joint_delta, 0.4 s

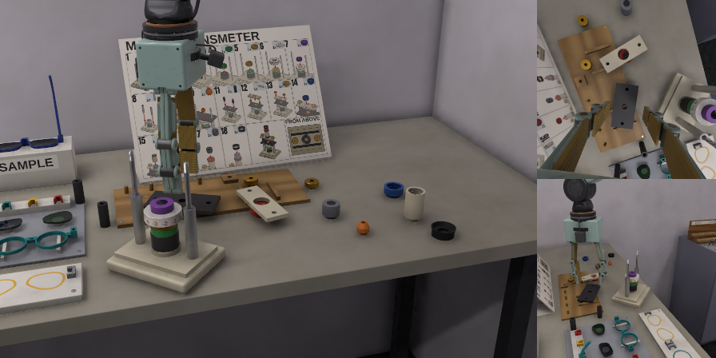R joints -31 50 90 -1 41 -95, 767 432 87, -2 -2 -100, -81 -59 2, 81. Torso joints 202. Base. Camera 194 -435 547, 61 67 -42, 74 -67 -1

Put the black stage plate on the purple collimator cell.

R499514508503466499500 B500500500
